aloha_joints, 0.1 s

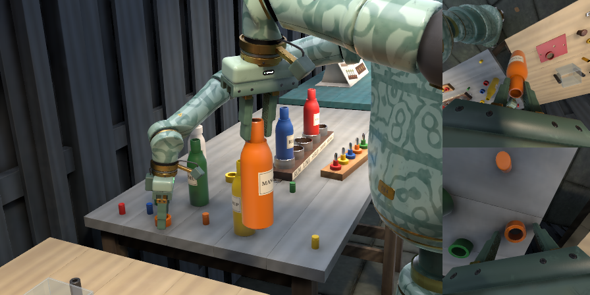R joints 80 33 -109 56 -107 65 -160, 579 -313 18, 12 -1 -99, 20 98 1, 68. L joints 108 35 -87 102 139 -105 23, 446 100 354, 4 -20 -98, 98 19 0, 27. Torso joints 419. Base. Camera 662 851 593, -19 -93 -32, -97 22 -5
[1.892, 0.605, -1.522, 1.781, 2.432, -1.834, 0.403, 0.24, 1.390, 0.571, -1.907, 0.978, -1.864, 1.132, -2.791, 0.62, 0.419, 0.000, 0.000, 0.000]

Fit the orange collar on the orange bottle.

[1.894, 0.605, -1.521, 1.781, 2.434, -1.835, 0.403, 0.00, 1.391, 0.573, -1.908, 0.982, -1.865, 1.133, -2.790, 0.25, 0.419, 0.000, 0.000, 0.000]
